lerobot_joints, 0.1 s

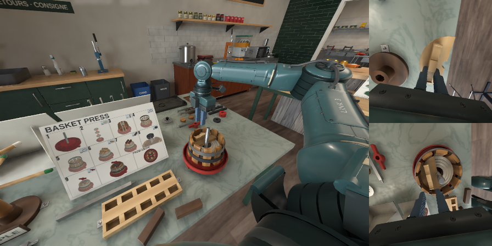R joints 120 60 -115 97 105 -90 123, 462 -337 229, -1 0 -100, -100 0 1, 25. L joints 104 92 -117 59 -83 78 47, 296 718 82, 0 0 -100, -98 17 0, 15. Torso joints 401. Base. Camera 105 -45 527, 71 -42 -57, -51 -86 0
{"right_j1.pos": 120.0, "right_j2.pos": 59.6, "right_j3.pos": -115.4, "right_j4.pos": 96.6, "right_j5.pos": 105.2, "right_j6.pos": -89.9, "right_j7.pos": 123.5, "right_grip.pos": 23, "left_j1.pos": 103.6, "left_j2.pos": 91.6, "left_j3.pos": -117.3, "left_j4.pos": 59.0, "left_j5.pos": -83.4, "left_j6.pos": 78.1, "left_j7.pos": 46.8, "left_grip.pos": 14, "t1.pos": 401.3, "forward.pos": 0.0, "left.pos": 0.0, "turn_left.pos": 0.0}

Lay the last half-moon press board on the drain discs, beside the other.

{"right_j1.pos": 120.0, "right_j2.pos": 59.7, "right_j3.pos": -115.4, "right_j4.pos": 96.6, "right_j5.pos": 105.2, "right_j6.pos": -89.9, "right_j7.pos": 123.4, "right_grip.pos": 23, "left_j1.pos": 107.3, "left_j2.pos": 96.8, "left_j3.pos": -109.4, "left_j4.pos": 73.8, "left_j5.pos": -91.3, "left_j6.pos": 87.7, "left_j7.pos": 41.9, "left_grip.pos": 0, "t1.pos": 401.3, "forward.pos": 0.0, "left.pos": -0.2, "turn_left.pos": 0.0}
